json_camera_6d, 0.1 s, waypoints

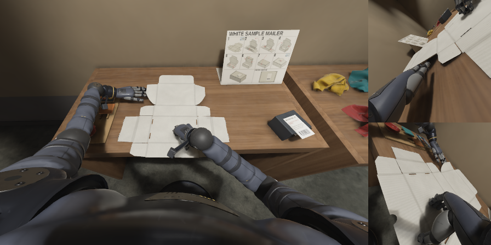R -14 90 601, 0 54 84, -53 -71 46, 75, tips 15 1 124, 20 91 125, 4 90 124, -12 91 121, -28 93 108. L -298 -133 786, 26 30 92, -92 36 14, 30, tips 55 -104 75, 26 -142 99, 5 -155 100, -18 -145 97, -39 -121 88. Base. Head 8 57. Camera 570, 0 -54 -84
{"right": {"position": [-0.014, 0.090, 0.601], "rotation": [-0.847, 0.445, -0.290, -0.531, -0.714, 0.456], "gripper": 0.075, "thumb": [0.015, 0.001, 0.124], "index": [0.020, 0.091, 0.125], "middle": [0.004, 0.090, 0.124], "ring": [-0.012, 0.091, 0.121], "little": [-0.028, 0.093, 0.108]}, "left": {"position": [-0.298, -0.133, 0.786], "rotation": [0.287, 0.882, -0.374, -0.922, 0.360, 0.141], "gripper": 0.030, "thumb": [0.055, -0.104, 0.075], "index": [0.026, -0.142, 0.099], "middle": [0.005, -0.155, 0.100], "ring": [-0.018, -0.145, 0.097], "little": [-0.039, -0.121, 0.088]}, "base": [0.000, 0.000, 0.000], "head": [0.141, 1.001]}

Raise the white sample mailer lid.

{"right": {"position": [-0.012, 0.104, 0.615], "rotation": [-0.845, 0.449, -0.290, -0.534, -0.696, 0.480], "gripper": 0.071, "thumb": [0.015, 0.004, 0.125], "index": [0.021, 0.090, 0.126], "middle": [0.004, 0.090, 0.125], "ring": [-0.012, 0.092, 0.121], "little": [-0.028, 0.093, 0.108]}, "left": {"position": [-0.258, -0.156, 0.788], "rotation": [0.329, 0.931, -0.158, -0.914, 0.357, 0.195], "gripper": 0.029, "thumb": [0.055, -0.104, 0.075], "index": [0.026, -0.144, 0.096], "middle": [0.005, -0.156, 0.099], "ring": [-0.018, -0.145, 0.098], "little": [-0.039, -0.122, 0.085]}, "base": [0.000, 0.000, -0.001], "head": [0.152, 0.995]}
